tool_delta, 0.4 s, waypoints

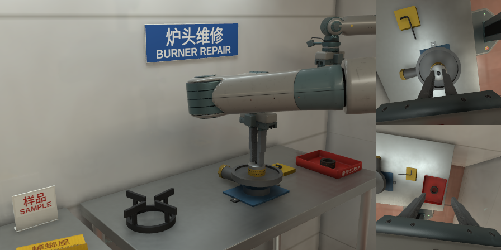R 543 271 1541, 0 100 0, 79 0 61, 84. L 223 438 1254, 0 100 0, 55 0 -83, 24. Base. Camera 559, 0 24 97, 100 2 0

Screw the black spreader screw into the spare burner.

R500500500 L501500501500500510476 B500500500
